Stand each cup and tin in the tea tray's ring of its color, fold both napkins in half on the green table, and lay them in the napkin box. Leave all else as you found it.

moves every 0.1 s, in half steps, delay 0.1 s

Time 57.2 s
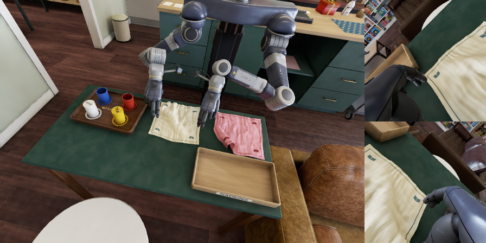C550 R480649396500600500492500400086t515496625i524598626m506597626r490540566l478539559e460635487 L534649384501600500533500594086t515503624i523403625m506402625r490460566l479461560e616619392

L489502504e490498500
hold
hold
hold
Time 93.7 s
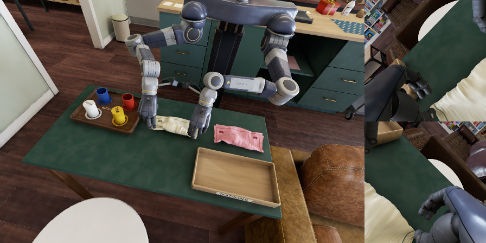C550 R477651374500600501496501400025t515527624i524566625m507566625r490541566l478539559e447610472 L524651364501600501537498593024t515473624i524434625m506433625r490460566l479461559e612606388

hold
R504520499 L502520498500502500500
R504542499 L501542496500504500500
R504548497 L499548494500504500500
R502542498 L499542496500504500500e501514504
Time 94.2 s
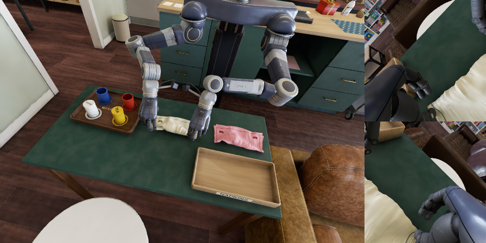C550 R477656374501600501496501400025t515527624i524566625m507566625r490541566l478539559e448613472 L524655364501600501539498592024t515473624i524434625m506433625r490460566l479461559e613609389

R504530499 L502532500
R502518502 L504520499
R503508504 L502508502
R501504504
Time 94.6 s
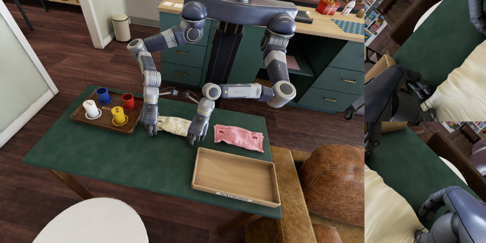C550 R478663373501600501496501400025t515527624i524566625m507566625r490541566l478539559e449617472 L523663363501600501540498591024t515473624i523434625m506433625r490460566l479461559e613611389

Lt500500501
hold
Rt501503500i500496500m500496500 Lt500498500i500503500m500504500
R501504506t500504500m500495500 L503504506t500495500i500504500m500505500
R502504510i500496500m500495500 L503504507i500504500
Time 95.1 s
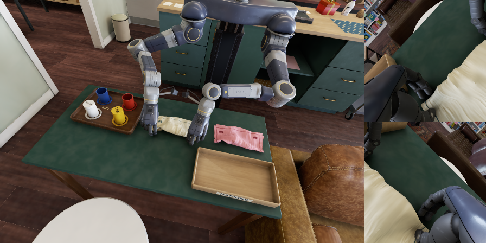C550 R478663374500600501496501400021t515528624i524564625m507564625r490541566l478539559e449617472 L523663363501600502540498592022t515472624i524435625m506435625r490460566l479461559e613611389

R500504512t500503500i500495500m500495500 L506504509i500505500m500505500
R500504512t500502500m500495500 L506504509t501496500i500505500m500505500
R503504514t500502501i500495500m500495500 L506504509t500497500i500505500m500505500
R503504516i499493499m500495500 L506504511t500497500i500505500m500505500
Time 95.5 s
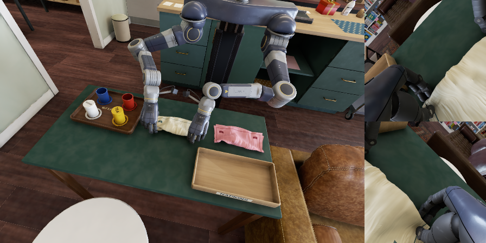C550 R478663376500600500496500400011t515534624i525563626m507557625r490541566l478539559e449618475 L524663364501600501540498592010t515466624i524442625m506441626r490460566l479461559e614612389

R503504518t500503500i499491499m500495500e498496509 L507504513t500496500i500505500m500506500
R503504518t500504500i499492499m500495500 L507504513i500507500m500506500
R501504516i500494500m500494500 L507504515t500496500i499509499m500506499
R501504516t500503500i500494499m500493499 L507506517t500495500i499511498m500507499
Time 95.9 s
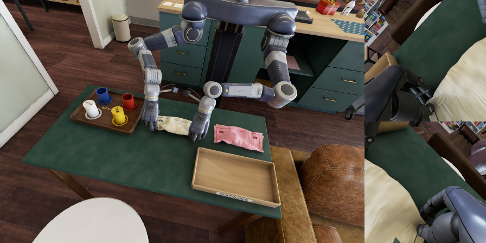C550 R478662378500600500496500400001t515538624i524554626m507554627r490541566l478539559e449617477 L525663366501600501540499592002t515463624i525444627m507447626r490460566l479461559e615612390

R503506518t500504500i500494499m499492499 L507506515t500495500i499509497m500506499
R503506518t500505500i499494499 L507504513t500495500m500502499
Rt500506500 Lt500494500m499501499
Rt500506498i498496499m499493497 L503506507t501491497i498505498m499506497r500500499
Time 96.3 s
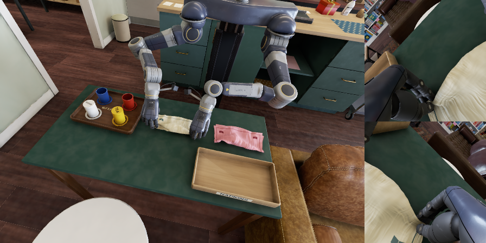C550 R478662380500600500496500400000t515538625i525550626m507553628r490541566l478539559e449617479 L526662368501600501540499592000t515461625i525449626m507448627r490460566l479461559e615613390

Rt501514496i498494498m499489495r500500499l501500499 Lt502486494i497508497m499510495r500500497l500500498
Rt502520492i497491496m498486493r500500497l501500497 Lt502481492i496511496m499513494l501500497
Rt502522492i497490496m498485493 Lr500500497
Rr500500497l501500497 Lr500500497l501499497
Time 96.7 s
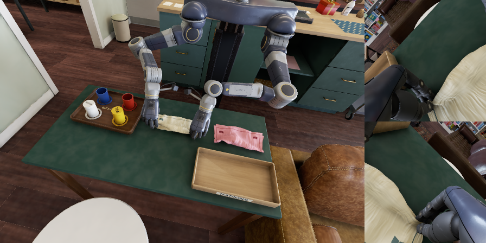C550 R478662380500600500496500400000t514539625i525550626m504551627r490541564l479539557e449618479 L526663368501600501540499592000t515460625i525449626m509448626r490460563l479461557e615613390

Rr499500497l501500498 Lr500500497
Rm503489494l500500498 Lr500500497l500500498
Rr500500497l500500498 Lt502480492i496510496r500500497l500500498
Rl500500498 Ll500500498
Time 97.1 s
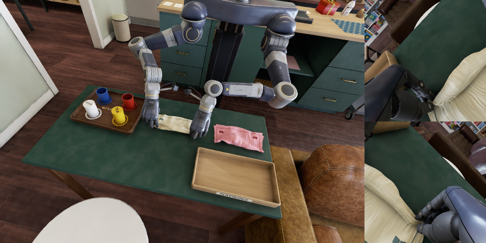C550 R478662380500600500496500400000t515539625i526550626m504549627r490540560l479539554e449617479 L526663368501600501540499592000t515461625i525450626m509449626r490460559l479461554e615613390

Rr500501497l500501498 L501504506r500499497l500499498
R505502503 L501500506
R507494503l500501499 L499492504l500499499
R507480503r500501499l500501499 L499478504r499499499l500499499
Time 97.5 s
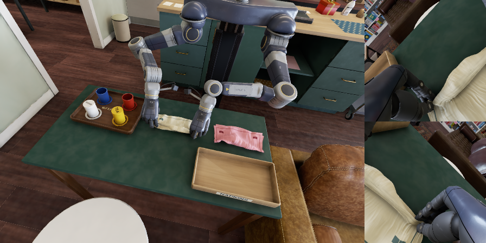C550 R478662381500600501496501400000t515539625i526550626m505550627r490541557l479540552e449617479 L526662368501600501540498592000t515461625i525450626m509449626r491459557l479460552e615613390

R505468503r500501499 L500466502i496510496
R505464503l500501499 L500464502r499498499l500499499e499478494
R504468501r499501499l500501499 L500470502
hold
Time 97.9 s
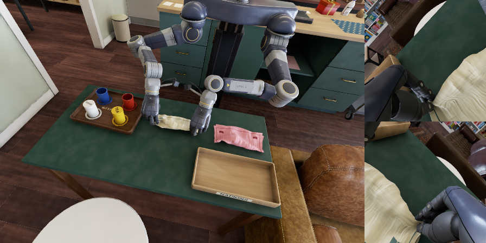C550 R479656381500600501496501400000t515539625i525550626m505549627r490542557l478541551e448615478 L525656368501600501540498592000t515461625i525450626m509449626r490457556l478458551e615610389

L502496502
L502498502
R502498502
hold
R502490500 L502490500
R502470500500502500500 L502470498498502502500
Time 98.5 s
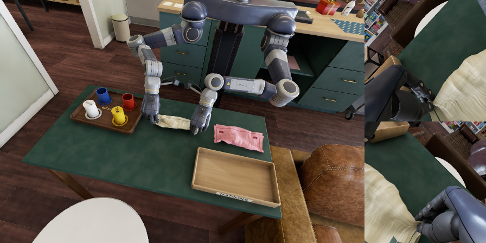C550 R479655381500600501496501400000t515539625i525550626m505549627r489543556l478542551e447614478 L525655368501600502540498592000t515461625i525450626m509449626r490457556l478458551e614608388

R502448498e491468483 L502448498
R501428496498502500500e488456482 L502430498500502500500
R501416494e490452478 L501416496500502500500
R505412493500502500500e492450471 L505412493498502500500
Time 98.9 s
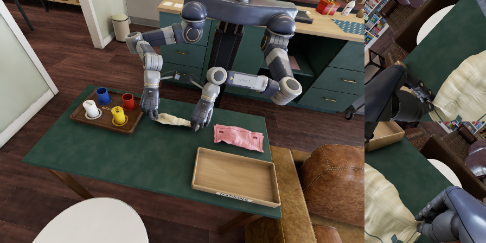C550 R479645380500600501495501400000t515539625i525550626m505549627r489543556l478542551e446608476 L525644368500600501541499591000t515461625i525450626m509449626r490457556l478458551e614604387

R518416486500502500500e496452460 L518418486498502500500
R539430472498502500500e502454445 L540430474
R560448460 L560448464
R575472455 L575472457e567494499
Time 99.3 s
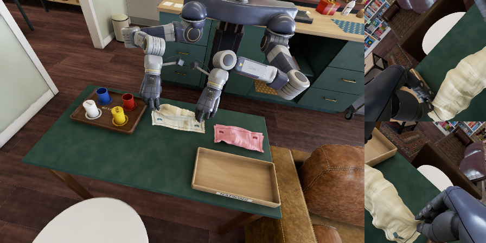C550 R484626375500600500493500400000t515539625i525550626m505549627r489543556l478542551e445595463 L530625363500600500543500590000t515461625i525450626m509449626r490457556l478458551e620595386

R580488452500498500500 L583490456500498500500e570500503
R582496452 L585496455e569508507
R583496454500498500500 L583496456500498500500e569508511
R583496454 L583496456
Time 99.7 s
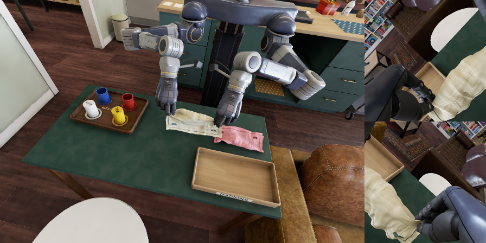C550 R499623365501600500494500400000t515539625i525550626m505549627r489543556l478542551e450592449 L546623354500600500542500591000t515461625i525450626m509449626r490457556l478458551e632595386

R582496452498498500500 L583496456500498500500
R582496452498496500500e553488427 L583498456500496500500
R580496452e557484434 L583498456
R581496454498498500500e561486437 L583496456500498500500
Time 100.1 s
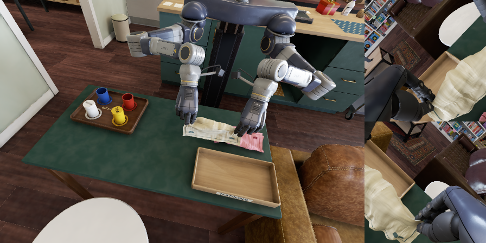C550 R517622354500600500496500400000t515539625i525550626m505549627r489543556l478542551e461589432 L564622343500600500540500592000t515461625i525450626m509449626r490457556l478458551e646597390

R583498454e570494438 L583498456500498500500
R580500452500498500500e573494443 L581500456
R571514456500498500500e567500455 L572512460498498500500
R550536466498498500500 L551536470e521524516
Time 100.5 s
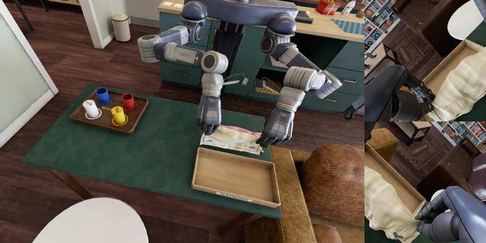C550 R536622343500600501498501400000t515539625i525550626m505549627r489543556l478542551e476586419 L583622333500600500539500592000t515461625i525450626m509449626r490457556l478458551e656599395

R528554476 L526554479e510528512
R507560484496500499500 L507560484498498498500e502532510
R495562485494500499500 L497562484494498499500e495536507
R492554477490500502500 L492556477490500502500e493534505
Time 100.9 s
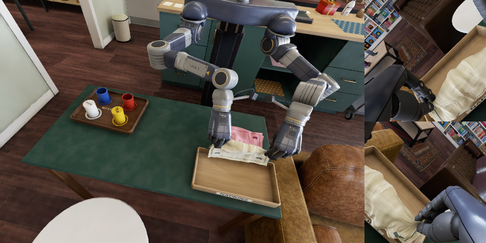C550 R543635336500600499498499400000t515539625i525550626m505549627r489543556l478542551e483592414 L590635327500600499538501593000t515461625i525450626m509449626r490457556l478458551e659607398

R492552469486500503500 L492552469486500503500e491534506
R493548463482500503500 L493546463484500503500e489532504
R492544461482500503500 L491544461482500503500e487530505
R491544461482500503500 L490544459480500504500
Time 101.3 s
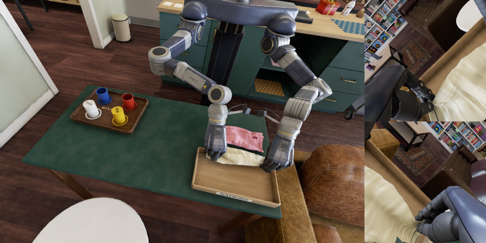C550 R542645329498599490499490401000t515539625i525550626m505549627r489543556l478542551e484597414 L589645320498600491538509592000t515461625i525450626m509449626r490457556l478458551e658612399

R491544461480500504500 L490544459480500504500
R491544461480500504500 L491542461482500503500
R491536463482500503500 L491536463482500503500
R492526471486500503500 L494528471484500503500
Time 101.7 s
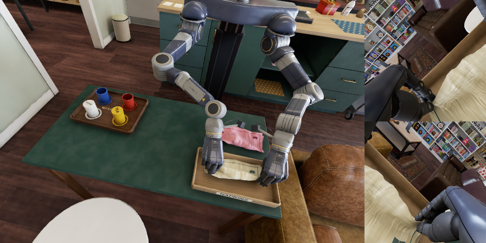C550 R540655319495597477499477403000t515539625i525550626m505549627r489543556l478542551e487603414 L587655310496597477537523590000t515461625i525450626m509449626r490457556l478458551e654619400

R496516480488500500500 L497518482488500502500
R499506494 L497506493
R498502502498500500500
R498500502
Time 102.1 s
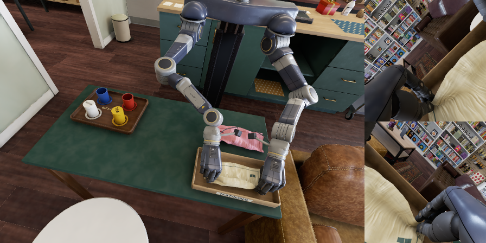C550 R539659314494595469500469405000t515539625i525550626m505549627r489543556l478542551e489607414 L586660304494595469537531588000t515461625i525450626m509449626r490457556l478458551e652623401

hold
hold
hold
R496498503
L498496502
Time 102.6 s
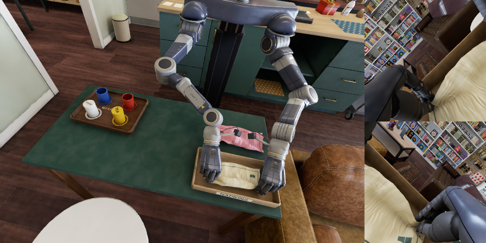C550 R538659314494595469500469405000t515539625i525550626m505549627r489543556l478542551e489607414 L585660304494595469537531588000t515461625i525450626m509449626r490457556l478458551e652623401

hold
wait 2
Rt502519492i496491496m500490494l500500501 Lt502481492i496509496m497510495l500500501
Rt501509496i498499499m501499497r500500502l500500502 Lt501491496i498501499m497502497r500501502l501501503
Rt500496498i500509500m502511499r501498507l501497504 Lt501504499i500490501m499491499r500502506l501503504
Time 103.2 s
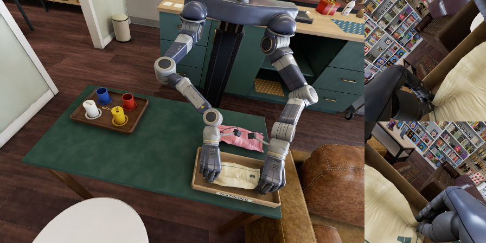C550 R538659314494595469500469405000t515539625i525550626m505550626r489543557l478542551e489607414 L585659304494595469537531588000t514461625i524450626m508449625r490457556l478458552e652623401

Rt500489500i500514501m501516500r501498509l501498507 Lt501510500i500486501m500485500r500502509l501502507
Rt500487500i500516500m501515499 Lt501512500i500484500m499486500
Rt500491501i499509500m500508500r500499503l500500503 Li499492499m499492500r500501505
Rt500497500i499503499m500502500r500500501l500500502 Lt500503500i500498499m499498500r500500502l500500502
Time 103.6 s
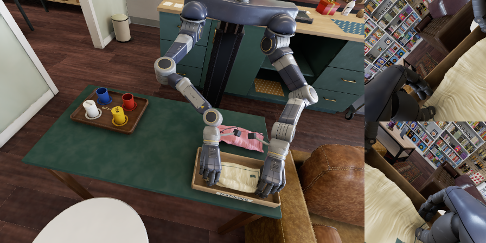C550 R538659314494595469500469405021t515529624i524565626m506565625r490540565l478540558e489607414 L585659304494595469537531588021t515471624i524435626m507435625r490459565l479461558e652623401

hold
Ri500499500m500499500
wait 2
R498478502t500499500i500501500m500501500 L500478502t500501500i500499500m500499500
R501456506 L501456506e509478492
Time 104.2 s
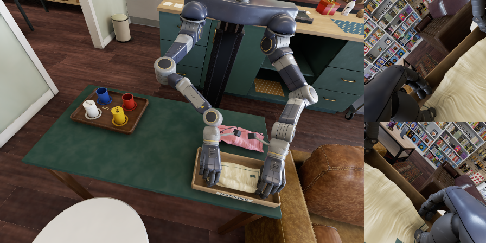C550 R538658314494595469500469405023t515528624i524565626m506566625r490540566l478539559e489606414 L585658304494595469537531588023t515472624i524434625m506434625r490459566l478461560e652622401

R506436519504500499500 L506438521504500499500e517470493
R511430539508500498500 L511432539508500498500e524470497
R520450561512502498500e482468503 L520450561512500498500e534478510
R528478580518502497500e485482505 L528478580518500497500e541490521
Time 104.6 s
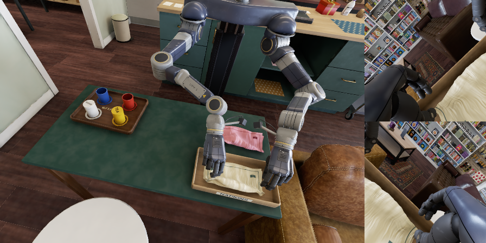C550 R540646320494596473499472404025t515527624i524566625m506567625r490540566l478539559e486601414 L587646310495596473537527589024t515473624i524434625m506433625r490459566l478461560e656617400

R531494588520502496500e489492504 L531494588520498496500e540498527
R531498590520502496500e491496504 L531498588520498496500e538500529
R532500592520502496500e494496503 L531500588520500496500e536500530
R531502590520502496500e498498500 L531502590522500496500e534500530
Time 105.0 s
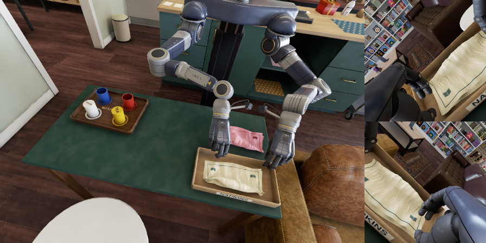C550 R547645339497599486497486401025t515527624i524566625m506567625r490540566l478539559e482598415 L594644329497599486537514592024t515473624i524434625m506433625r490459566l478461560e666616406

R531506588520502496500e502504500 L531506588520498496500e530502531
R528514580518502497500e504508499 L527514578518498497500e526506530
R518526553514502497500 L516526554514500497500
R509532527 L507530527508500498500
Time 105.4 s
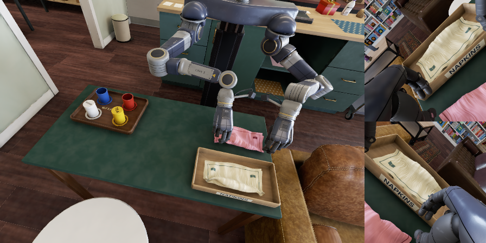C550 R554648358500600500495500400025t515527624i524566625m506567625r490540566l478539559e482600416 L601648348500600500536500593024t515473624i524434625m506433625r490459566l478461560e674618415

R502520510 L502520510
hold
R498500502 L498500502
hold
hold
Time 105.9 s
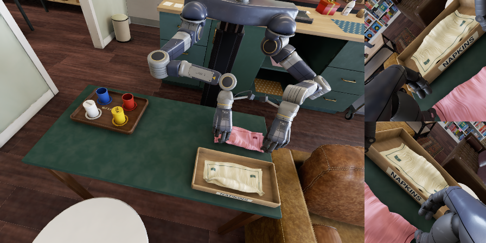C550 R554651360500600501495501400025t515527624i524566625m506567625r490540566l478539559e482601416 L602651349500600501536499593024t515473624i524434625m506433625r490459566l478461560e674619416

hold
R500520500 L496520499500502500500
R499542496500498500500 L493542495500506500500
R499548496e501520504 L493548495500506500500
R497542496 L495542495500504500500
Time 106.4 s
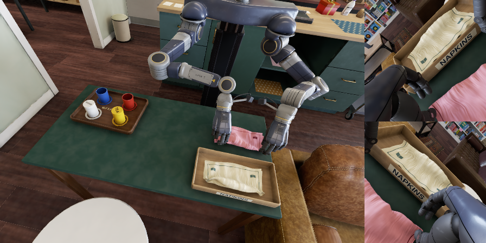C550 R555655359500600501496501400025t515527624i524566625m506567625r490540566l478539559e482604416 L601655349500600501538498592024t515473624i524434625m506433625r490459566l478461560e673622417

R498530500 L498532498
R498520502 L498520502
R498508502
R498502502
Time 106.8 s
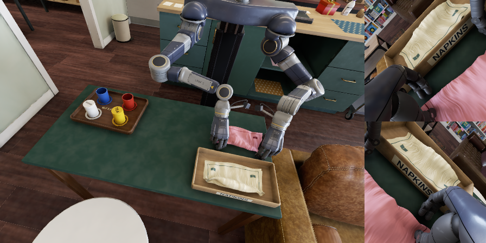C550 R554663358500600501496501400025t515527624i524566625m506567625r490540566l478539559e483607417 L600663348500600502540498592024t515473624i524434625m506433625r490459566l478461560e672626419

hold
hold
R499502506t500505500i500495500m500495500 L501502504t500496500i500505500m500505500
R500502510 L502502508
R499502515i500494500m500495500 L502502512t500496500i500506500m500505500
